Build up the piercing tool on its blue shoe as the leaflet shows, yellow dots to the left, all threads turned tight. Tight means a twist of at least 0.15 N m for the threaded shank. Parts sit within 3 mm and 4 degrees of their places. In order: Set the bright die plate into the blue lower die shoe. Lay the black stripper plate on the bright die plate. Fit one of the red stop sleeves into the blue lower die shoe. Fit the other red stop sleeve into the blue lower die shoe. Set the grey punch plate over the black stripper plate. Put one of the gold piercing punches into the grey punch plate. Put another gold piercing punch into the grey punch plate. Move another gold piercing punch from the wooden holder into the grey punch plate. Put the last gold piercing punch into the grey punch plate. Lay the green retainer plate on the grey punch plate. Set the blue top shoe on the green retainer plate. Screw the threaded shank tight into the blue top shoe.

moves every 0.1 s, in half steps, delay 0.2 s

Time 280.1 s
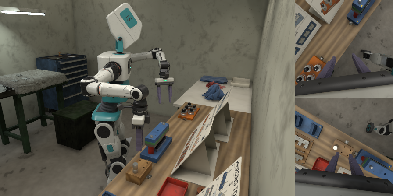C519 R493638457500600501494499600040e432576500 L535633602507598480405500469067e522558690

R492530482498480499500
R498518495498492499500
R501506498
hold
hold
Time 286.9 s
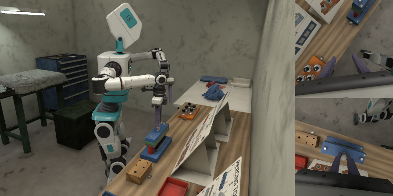C519 R518634514500600500550500587024e445573499 L535633602507598480405500469067e522558690

R500502500500614500500
R500502500499614502500
R500502500499616502500
R500502500500616500500
R500502500500616500500
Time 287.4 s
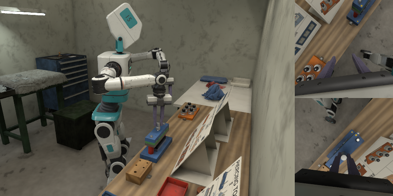C519 R519635514500600500600500494024e445573499 L535633602507598480405500469067e522558690

R500502500499616502500
R500502500500608500500e504506499
R500502500500566500500
R500502500500522500500
hold
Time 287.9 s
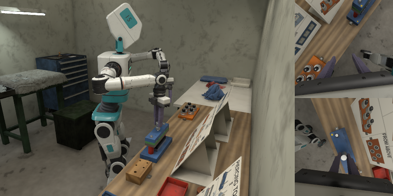C519 R519635514500600500543500410024e445574499 L535633602507598480405500469067e522558690

hold
R499504502500500500510
R499504502500500500509
hold
hold
hold
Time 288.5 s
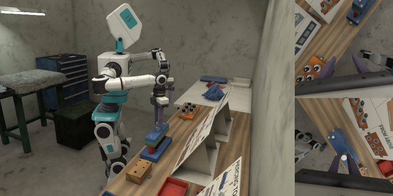C519 R519635514500600500541500409033e445574499 L535633602507598480405500469067e522558690

hold
R501496498500454500500
R499496497500408500500
R498498499500392500500
R500498500500392500500
R500500500500392500500
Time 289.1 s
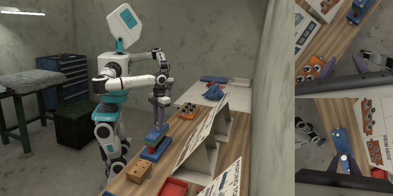C519 R518635514500600500577500436033e445574499 L535633602507598480405500469067e522558690

R500500500500392500500
R500500500500392500500
R501500498500392500500
R501500498500392500500
R500500500500392500500
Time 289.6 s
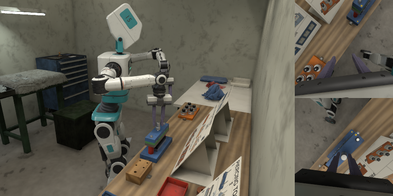C519 R519634514500600500590500544033e445574499 L535633602507598480405500469067e522558690

R500500500500392500500
R500500500500392500500
R500500500500392500500
R500500500500392500500
R500500500500392500500
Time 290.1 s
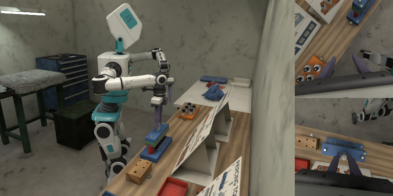C519 R518635514500600500507500600033e445574499 L535633602507598480405500469067e522558690

R500500500500392500500
R500500500500392500500
R500500500502392501500
R500500500502392501500
R500500500500392500500
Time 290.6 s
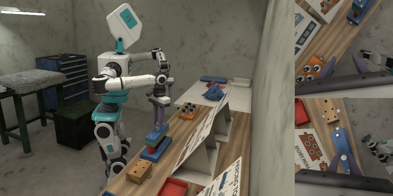C519 R518634514500600500417500556033e445573499 L535633602507598480405500469067e522558690

R500500500500392500500
R500500500500392500500
R500500500500392500500
R500500500500392500500
R500500500500392500500
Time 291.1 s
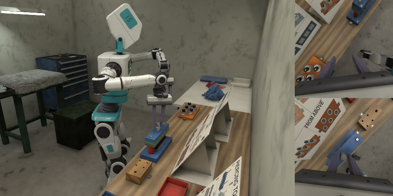C519 R519634514500600500406500467033e445573499 L535633602507598480405500469067e522558690

R500500500500400500467
R500500500500438500500
hold
hold
hold
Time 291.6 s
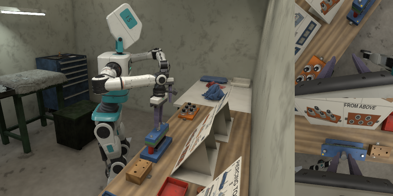C519 R519634514500600500458500409027e445573499 L535633602507598480405500469067e522558690

hold
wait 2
R500502500500550500500
R500504500500598500500
R500504500500614500500
R500504500500616500500
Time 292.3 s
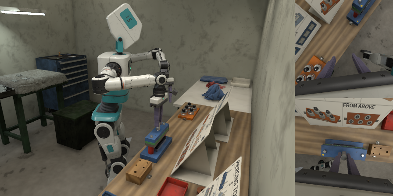C519 R519635514500600500435500424024e445573499 L535633602507598480405500469067e522558690

R500504500500616500500
R500504500500616500500
R500504500500616500500
R500504500500614500500
R500504500500614500500
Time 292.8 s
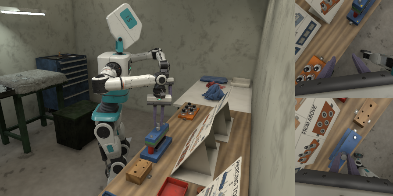C519 R519635514500600500403500524024e445573499 L535633602507598480405500469067e522558690

R500504500500616500500
R500504500500616500500
R500504500500616500500
R500504500500616500500
R500504500500616500500
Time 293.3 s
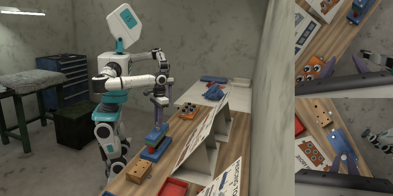C519 R519635514500600500478500598024e445573499 L535633602507598480405500469067e522558690

R500504500500616500500
R500504500500616500500
R500504500500616500500
R500504500500616500500
R500504500500616500500
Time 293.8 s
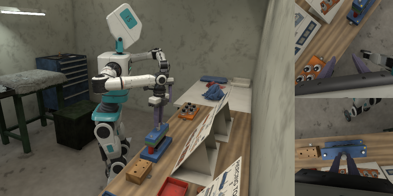C519 R519635514500600500578500562024e445573499 L535633602507598480405500469067e522558690

R500504500500614500500
R500504500500614500500
R500504500500616500500
R500504500500616500500
R500504500500608500500
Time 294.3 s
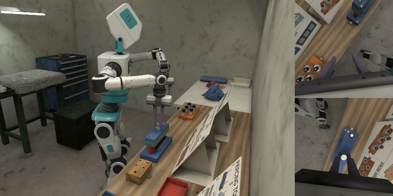C519 R519635514500600500585500448024e445573499 L535633602507598480405500469067e522558690

R500504500500566500500
R500504500500522500500
hold
hold
R500504500500500500510
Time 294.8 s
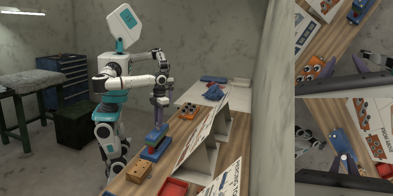C519 R519635514500600500548500412024e445573499 L535633602507598480405500469067e522558690

R500504500500500500509
hold
hold
hold
hold
hold
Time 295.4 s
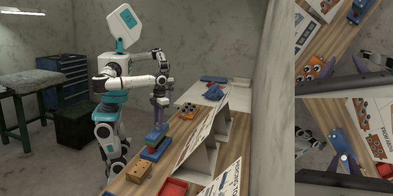C519 R519635514500600500547500412033e445573499 L535633602507598480405500469067e522558690

hold
R500498500500450500500
R500496500500400500500
R500498500500386500500
R500500500500386500500
R500500500500384500500
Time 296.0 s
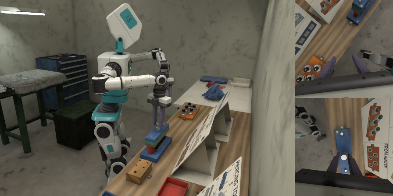C519 R518635514500600500589500454033e445573499 L535633602507598480405500469067e522558690

R500500500500384500500
R500500500500384500500
R500500500500384500500
R500500500500384500500
R500500500500384500500
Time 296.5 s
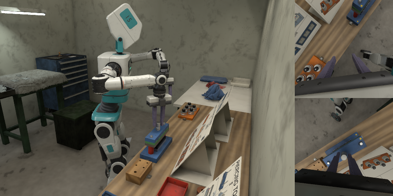C519 R518635514500600500580500559033e445572499 L535633602507598480405500469067e522558690

R500500500500386500500
R500500500500386500500
R500500500500384500500
R500500500502384501500
R500500500502384501500
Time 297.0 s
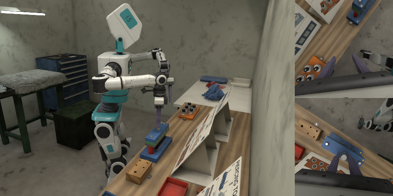C519 R518635514500600500471500596033e445572499 L535633602507598480405500469067e522558690

R500500500500384500500
R500500500500386500500
R500500500500386500500
R500500500500384500500
R500500500500384500500
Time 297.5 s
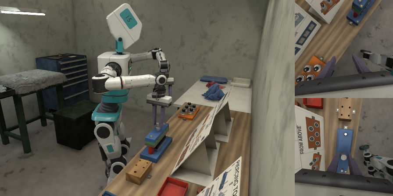C519 R519635514500600500404500528033e445572499 L535633602507598480405500469067e522558690

R500500500500384500500
R500500500500384500500
R500500500499386502500
R500500500499394502467
R500500500500434500500
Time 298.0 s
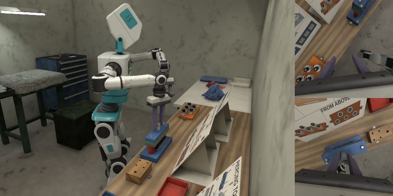C519 R519635514500600500433500426033e445572499 L535633602507598480405500469067e522558690

R500500500500478500500
R500500500500496500500
hold
hold
hold
hold
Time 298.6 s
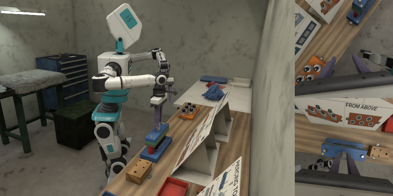C519 R519635514500600500458500409024e445572499 L535633602507598480405500469067e522558690

R500502500500550500500
R500504500500600500500
R500504500500614500500
R500504500500614500500
R500504500500616500500
R500506500500616500500
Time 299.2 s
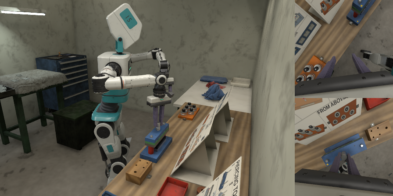C519 R519635514500600500402500480024e445572499 L535633602507598480405500469067e522558690

R500506500500616500500
R500506500500616500500
R500504500500616500500
R500504500500616500500
R500504500500616500500
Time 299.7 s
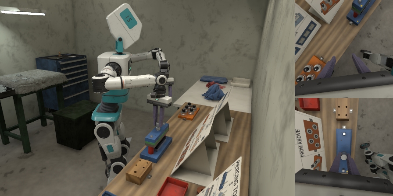C519 R519635514500600500431500572024e445572499 L535633602507598480405500469067e522558690

R500504500500616500500
R500506500500616500500
R500506500500616500500
R500506500499614502500
R500506500499614502500
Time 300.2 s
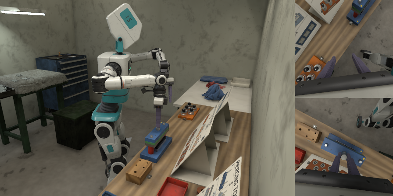C519 R519635514500600500544500590024e445572499 L535633602507598480405500469067e522558690

R500504500500616500500
R500504500499616502500
R500504500499616502500
R500504500500616500500
R500504500500616500500
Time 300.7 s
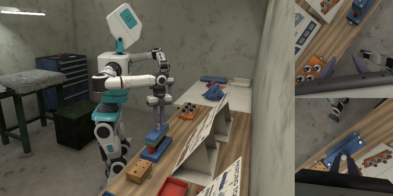C519 R519635514500600500599500511024e445571499 L535633602507598480405500469067e522558690

R500506500499616502500
R500506500500616500500
R500504500500608500500
R500504500499566502500
R500504500500522500500
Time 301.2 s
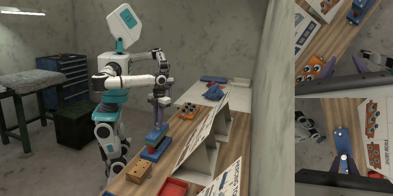C519 R519635514500600500551500414024e445571499 L535633602507598480405500469067e522558690

hold
hold
R500504500500498500510
R500504500500498500509
hold
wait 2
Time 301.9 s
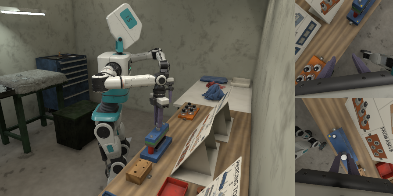C519 R518635514500600500547500412032e445571499 L535633602507598480405500469067e522558690

hold
hold
hold
R500498500500450500500
R500498500500402500500
R500498500500386500500
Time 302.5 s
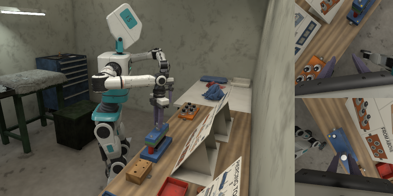C519 R519636514500600500561500420033e445571499 L535633602507598480405500469067e522558690

R500498500500384500500
R500500500500384500500
R500500500500384500500
R502500501500384500500
R500500500500384500500
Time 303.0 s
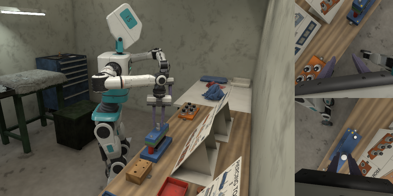C519 R518635514500600500598500519033e445571499 L535633602507598480405500469067e522558690

R500500500500386500500
R500500500500386500500
R500502500500384500500
R500500500500384500500
R500500500500384500500
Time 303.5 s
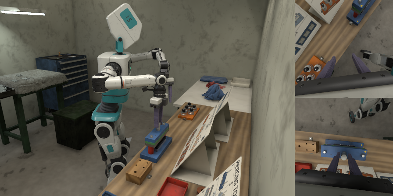C519 R518635514500600500527500596033e445571499 L535633602507598480405500469067e522558690

R500500500500384500500
R500500500500384500500e501506498
R500500500502384501500
R500500500502384501500
R500500500500386500500
